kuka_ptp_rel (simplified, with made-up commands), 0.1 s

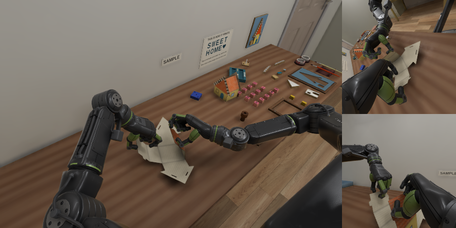R joints 52 47 -84 117 139 33 -43, 486 -11 111, 39 76 -52, 78 2 62, 22, tips 17 21 106, 17 72 107, 6 44 74, -10 40 66, -21 39 59. L joints 67 25 -59 73 95 -91 -68, 506 91 80, 2 6 -100, 35 93 7, 21, tips 17 -21 106, 17 -73 107, 5 -40 64, -10 -40 66, -21 -39 60. Torso joints 284. Base. Camera 86 304 670, 59 -45 -67, -56 -82 6

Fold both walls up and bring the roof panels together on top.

R: PTP_REL {A1 -0.99, A2 -1.05, A3 0.39, A4 0.78, A5 1.67, A6 4.32, A7 -0.12}
R: GRIP(21.4)
L: GRIP(20.9)
